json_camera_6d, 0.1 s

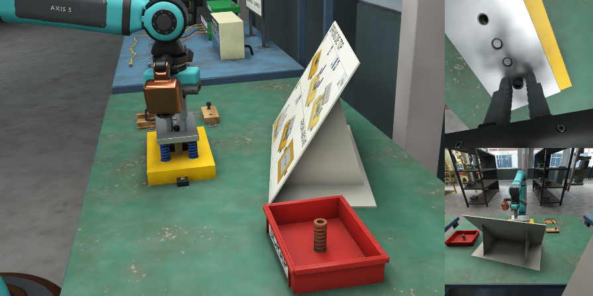R -98 -49 1094, 6 92 38, 99 -2 -11, 19. Camera 465, -6 -92 -38
{"arm": {"position": [-0.098, -0.049, 1.094], "rotation": [0.095, -0.384, 0.918, 0.994, -0.018, -0.110], "gripper": 0.019}}

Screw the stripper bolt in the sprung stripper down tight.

{"arm": {"position": [-0.098, -0.049, 1.095], "rotation": [-0.507, -0.300, 0.808, 0.860, -0.241, 0.450], "gripper": 0.019}}
